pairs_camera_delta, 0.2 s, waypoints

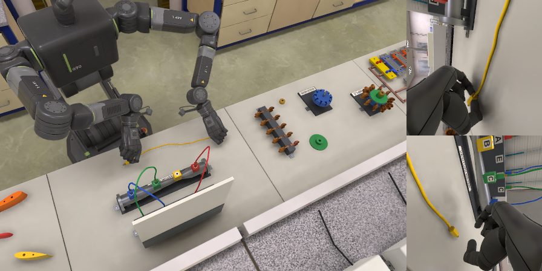R -308 89 1171, -54 72 43, 61 69 -40, 13, tips 17 27 106, 17 67 108, 7 43 74, -10 40 66, -22 39 60. L 85 6 1309, 57 38 73, -11 -84 53, 2, tips 17 -35 105, 19 -59 107, 6 -45 62, -10 -43 56, -22 -42 51. Base. Camera 1120, 7 -51 -86

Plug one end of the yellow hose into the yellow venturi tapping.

R: position x=+1 y=+1 z=+1 grip=+1 thumb thumb_x=+0 thumb_y=+0 thumb_z=+0 index index_x=+0 index_y=+0 index_z=+0 middle middle_x=+0 middle_y=+0 middle_z=+0 ring ring_x=+0 ring_y=+0 ring_z=-1 little little_x=+0 little_y=+0 little_z=+0 | L: position x=+0 y=+0 z=+3 rotation rx=+0.2 ry=+0.0 rz=+0.0 grip=-2 thumb thumb_x=+3 thumb_y=-15 thumb_z=-8 index index_x=+3 index_y=+15 index_z=-8 middle middle_x=+0 middle_y=+1 middle_z=+0 ring ring_x=+0 ring_y=+0 ring_z=+0 little little_x=+0 little_y=+0 little_z=+0 | base forward=+0 left=+0 turn_left=+0.0
